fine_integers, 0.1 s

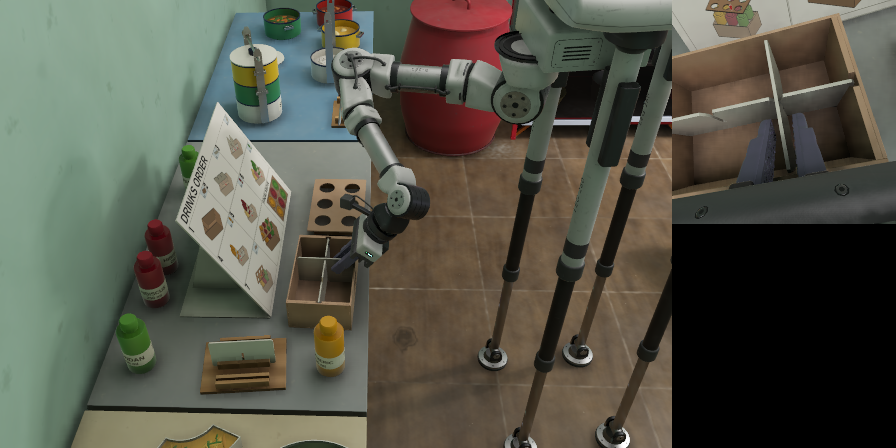R 641 185 59, 62 -10 -78, -16 -99 0, 18. Base. Camera 688 1226 1065, -3 -76 -65, -100 7 -3
64091,18506,5908,28994,-2371,10275,1799,0,0,0

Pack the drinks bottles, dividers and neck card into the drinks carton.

63794,18466,6808,28997,-2382,10272,1799,-21,-15,0
